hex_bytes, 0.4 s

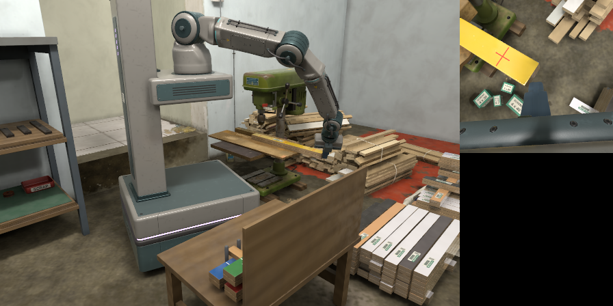R 418 508 1411, 7 84 54, 98 4 -20, 0. Base. Camera 831, 0 33 94, 100 1 0

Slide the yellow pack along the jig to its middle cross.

A0149C990800800800FFF800800800
